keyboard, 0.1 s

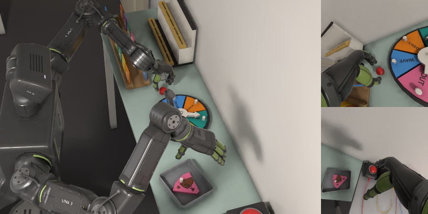R 137 1156 812, 0 100 0, 100 0 7, 96, tips 15 -12 123, 21 106 124, 4 106 125, -13 107 122, -28 104 102. L 43 1430 1342, -1 100 0, -74 -1 -67, 47, tips 15 -16 124, 23 -77 125, 7 -78 125, -10 -40 66, -22 -39 59. Camera 1478, 2 76 65, 100 -2 0

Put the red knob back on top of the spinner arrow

L> d1 f3 w1 x1 thumb 0 -2 0 index 0 2 0 middle 0 2 0
